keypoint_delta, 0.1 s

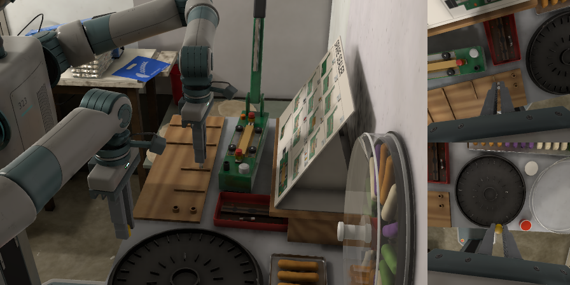R -194 674 770, 0 100 0, -23 0 -97, 20. L -56 728 1096, 0 100 0, -23 0 -97, 8. Base. Camera 870, -2 53 85, 100 3 0

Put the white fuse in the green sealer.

R500500500497500489502500510 L549503538502500506500500497
